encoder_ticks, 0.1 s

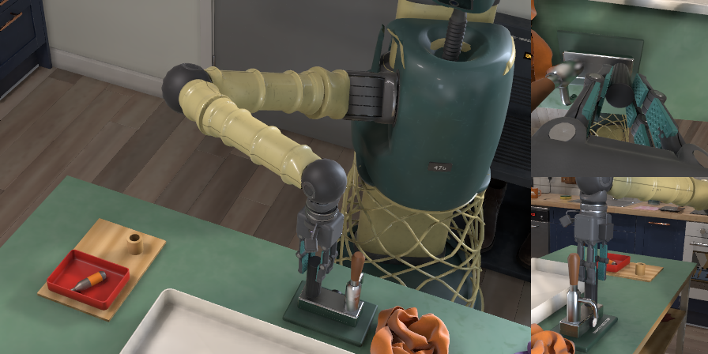R joints 126 57 70 104 111 96 -105, 696 -325 997, 1 1 -100, -51 -86 -1, 30. Torso joints 439. Camera 1939 -403 2323, -75 -2 -66, -6 100 4
3484,2692,2847,3227,3314,3136,857,30,439

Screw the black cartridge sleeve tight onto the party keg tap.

3488,2689,2841,3227,3314,3138,897,0,440
